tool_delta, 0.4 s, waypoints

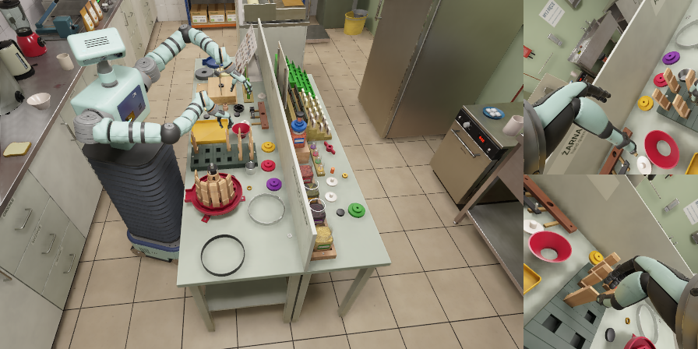R -192 1014 1272, -1 100 -1, 99 1 10, 22, tips 13 22 105, 18 57 106, 3 56 105. L -109 878 1391, 0 100 0, -97 0 24, 81, tips 13 10 103, 18 -89 104, 3 -90 105. Base. Camera 1221, 0 74 67, 100 0 0

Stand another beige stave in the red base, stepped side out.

R503504504499501500499t500500500m500499500 L501500500500500500500 B500500500
